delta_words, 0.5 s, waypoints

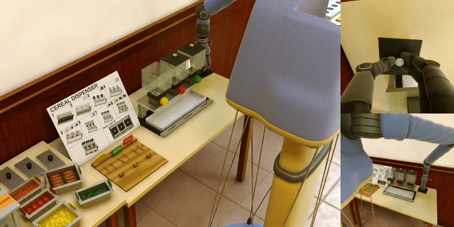R 193 1390 2303, 0 100 0, 65 0 -76, 11, tips 0 -15 176, 15 18 177, -15 19 178. Base. Camera 1522, 1 60 80, 100 -1 0

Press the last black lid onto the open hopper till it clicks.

R left 1 up 198 tipnear 1 ccw 1 close 11t500517492i500487495m500485495 B500500500
